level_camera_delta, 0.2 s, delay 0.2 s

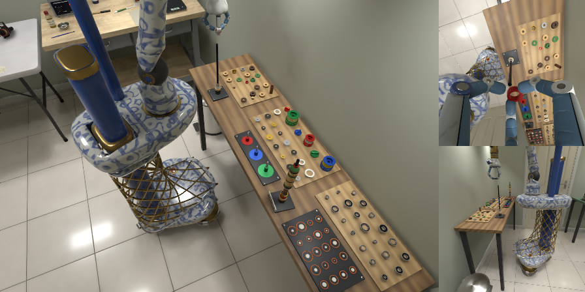R -16 634 1084, 0 100 1, 92 1 -38, 25, tips 0 -20 131, 18 9 132, -19 9 132. Base. Camera 1760, -1 81 59, 100 1 0

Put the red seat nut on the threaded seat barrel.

R492506485500506500485t500500500i496500498m504499498 B500500500
